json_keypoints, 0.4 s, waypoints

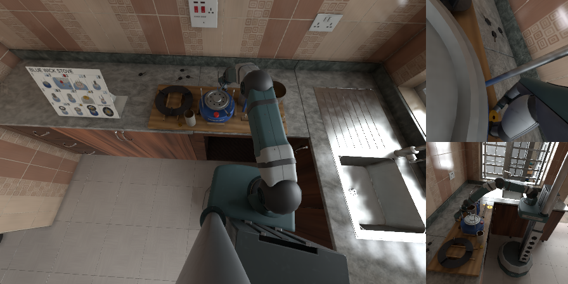R 732 253 48, 7 -24 -97, 76 65 -11, 9, tips 15 31 124, 15 66 125, 6 44 71. Base. Head 12 67. Camera -3 185 831, 38 8 -92, 20 -98 0
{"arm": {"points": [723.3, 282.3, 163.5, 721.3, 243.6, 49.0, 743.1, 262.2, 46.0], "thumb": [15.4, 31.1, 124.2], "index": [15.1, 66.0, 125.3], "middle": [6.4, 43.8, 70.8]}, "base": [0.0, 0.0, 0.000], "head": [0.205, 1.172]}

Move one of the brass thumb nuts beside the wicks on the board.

{"arm": {"points": [715.6, 263.1, 233.7, 717.0, 227.0, 118.9, 732.2, 239.8, 116.8], "thumb": [15.4, 35.6, 123.1], "index": [15.1, 61.9, 124.3], "middle": [6.4, 43.8, 67.3]}, "base": [0.2, 0.0, -0.001]}
